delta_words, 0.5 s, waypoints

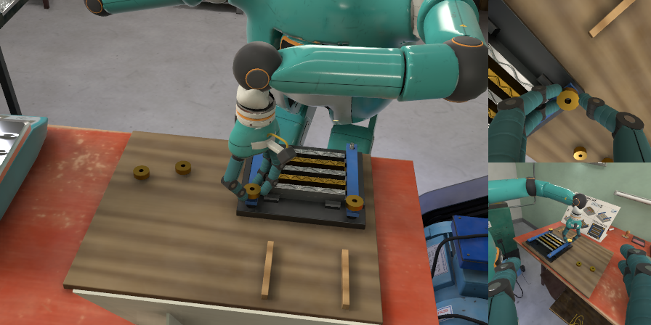R -127 407 1120, 42 32 -85, -83 -23 -50, 126, tips 0 -75 146, 12 74 147, -12 74 147. L 34 659 742, 0 100 1, -78 1 -63, 21, tips 0 19 145, 12 -18 146, -12 -20 146. Base. Camera 725, 2 63 78, 100 -3 0

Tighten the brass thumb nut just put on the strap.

R right 0 L away 3 cw 63 close 15t500490497i500506498m500506498 B500500500
